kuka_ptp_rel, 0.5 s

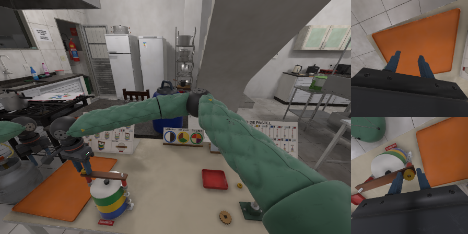R joints 96 2 -97 96 -85 83 -61, 633 279 246, -1 0 -100, 45 90 0, 37. L joints 95 64 -104 87 92 -80 -115, 820 557 181, -1 0 -100, 66 -75 0, 48. Torso joints 702. Base. Camera 155 -12 711, 87 -20 -46, -22 -98 1

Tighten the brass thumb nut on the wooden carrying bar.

R: PTP_REL {A1 -1.59, A2 0.24, A3 1.67, A4 0.06, A5 -1.44, A6 1.54, A7 -58.76}
